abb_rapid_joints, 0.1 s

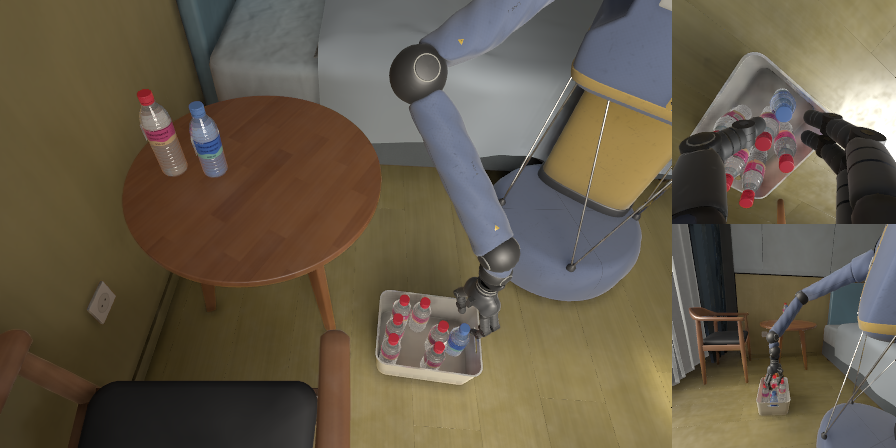R joints 73 18 -125 90 -48 -16 90, 630 -47 234, 0 3 -100, 35 94 3, 48, tips 0 -36 176, 15 35 178, -15 34 178. Torso joints 445. Camera 1286 -2 1363, -46 -40 -79, -66 75 1
MoveAbsJ [72.8,18.5,-125.1,89.7,-47.5,-15.8,90.5], vmax, fine, tool0;
g_MoveTo 47.7;
Set_thumb [0.0,-35.6,176.4];
Set_index [15.2,34.8,177.6];
Set_middle [-15.2,34.5,178.0];
Set_torso [444.6];

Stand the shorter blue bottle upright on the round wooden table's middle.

MoveAbsJ [72.4,18.4,-125.1,89.3,-47.1,-16.1,90.1], vmax, fine, tool0;
g_MoveTo 47.9;
Set_thumb [0.0,-35.2,176.1];
Set_index [15.2,34.2,177.4];
Set_middle [-15.2,34.0,177.9];
